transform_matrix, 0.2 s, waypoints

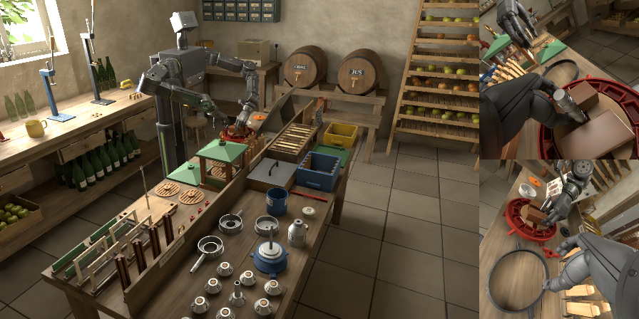R 428 -223 179, 0 0 -100, 47 88 0, 57, tips 13 4 105, 20 74 106, 5 74 105, -8 34 55, -18 33 50. L 438 -20 101, -21 -1 -98, 0 100 -1, 31, tips 13 -16 104, 18 -60 105, 5 -59 105, -8 -36 47, -18 -35 43. Base. Camera 1314 -1721 907, -40 78 -47, 89 45 -2
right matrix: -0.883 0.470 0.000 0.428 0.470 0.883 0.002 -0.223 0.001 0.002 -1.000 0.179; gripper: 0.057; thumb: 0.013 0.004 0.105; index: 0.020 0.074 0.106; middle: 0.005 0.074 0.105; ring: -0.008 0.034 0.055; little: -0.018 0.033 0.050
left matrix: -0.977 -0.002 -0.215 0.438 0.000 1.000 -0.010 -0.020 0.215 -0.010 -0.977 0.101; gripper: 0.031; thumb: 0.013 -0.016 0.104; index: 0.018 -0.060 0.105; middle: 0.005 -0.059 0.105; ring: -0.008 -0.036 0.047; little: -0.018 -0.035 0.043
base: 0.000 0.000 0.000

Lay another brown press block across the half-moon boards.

right gripper: 0.058; thumb: 0.013 0.005 0.105
left matrix: -0.972 0.006 -0.233 0.439 0.016 0.999 -0.038 -0.017 0.232 -0.041 -0.972 0.097; gripper: 0.016; thumb: 0.015 -0.039 0.098; index: 0.017 -0.045 0.101; middle: 0.005 -0.049 0.102; ring: -0.008 -0.035 0.047
